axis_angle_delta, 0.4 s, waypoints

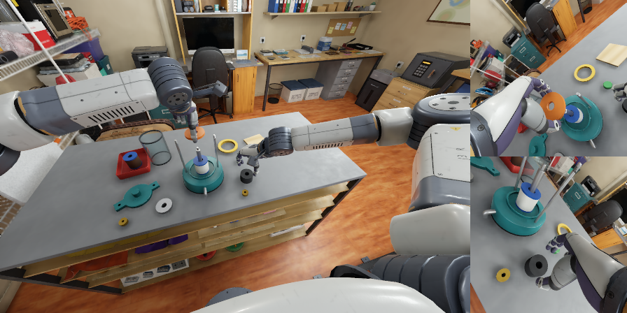R 524 -182 74, 0 0 -100, 89 46 0, 66, tips 15 6 125, 24 87 126, 6 88 126, -10 40 66, -22 39 60. L 584 -1 249, 0 0 -100, -100 4 0, 60, tips 15 -8 124, 24 -83 125, 6 -83 125, -10 -43 56, -22 -42 51. Base. Camera 129 -22 567, 68 -18 -71, -26 -97 0

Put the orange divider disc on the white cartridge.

right position: -0.1 0.2 -4.2; rotation: 0.01 -0.01 1.00 0.5; gripper: 6.6; thumb: 0.0 0.1 0.0; index: 0.0 0.0 0.0; middle: 0.0 0.0 0.0; ring: 0.0 0.0 0.0; little: 0.1 0.0 0.0
left position: 0.1 0.2 -7.3; rotation: -0.25 -0.97 -0.05 0.4; gripper: 4.5; thumb: 0.1 -2.3 -0.3; index: -0.1 1.2 -0.1; middle: 0.0 1.1 -0.2; ring: 0.0 0.1 0.0; little: 0.0 0.0 0.0
base: 0.0 0.0 0.0
